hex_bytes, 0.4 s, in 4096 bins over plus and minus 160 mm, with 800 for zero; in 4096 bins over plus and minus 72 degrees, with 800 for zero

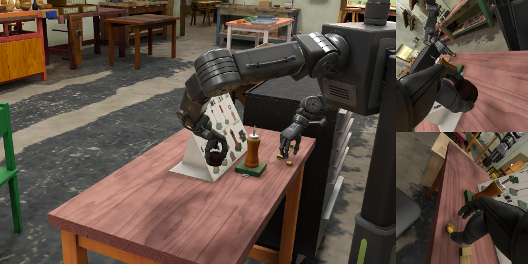R 381 638 1551, 0 100 0, -81 0 -59, 39, tips 12 13 104, 20 65 106, 5 65 105, -8 34 55, -18 33 50. L 79 565 1304, -1 100 6, -81 2 -58, 38, tips 13 -11 104, 20 -62 105, 5 -62 105, -9 -36 47, -18 -35 43. Base. Camera 690, 1 34 94, 100 -4 0

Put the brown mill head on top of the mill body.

8007FC8008008008008308008008008008008008008008008008008008008008006AE3C768D800800800B6D800800800800800800800800800800800800800800800800800800
